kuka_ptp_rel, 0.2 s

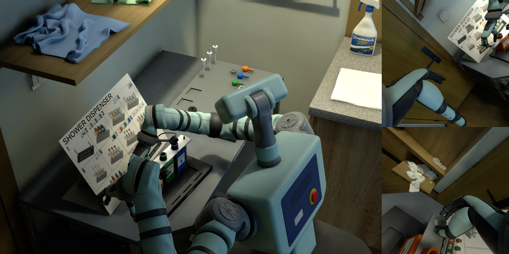R joints 83 18 -37 95 104 -106 32, 473 101 124, -1 0 -100, 17 99 0, 22, tips 13 21 104, 20 56 105, 6 57 105. L joints 130 132 -62 128 156 -120 72, 301 383 315, 0 0 -100, -100 0 0, 81, tips 13 10 103, 18 -89 104, 3 -90 105. Torso joints 159. Base. Camera -396 1083 1329, 44 -65 -61, -84 -55 -2

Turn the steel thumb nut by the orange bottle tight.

R: PTP_REL {A1 0.23, A2 0.85, A3 -1.74, A4 3.38, A5 -5.23, A6 0.09, A7 10.56}
R: GRIP(3.7)
R: SET_thumb({thumb_x 1.2, thumb_y 12.8, thumb_z -4.8})
R: SET_index({index_x -1.3, index_y -7.3, index_z -2.0})
R: SET_middle({middle_x -1.0, middle_y -6.7, middle_z -3.0})
L: PTP_REL {A1 0.04, A2 0.09, A3 -0.08, A4 -0.01, A5 -0.02, A6 0.03, A7 -0.11}
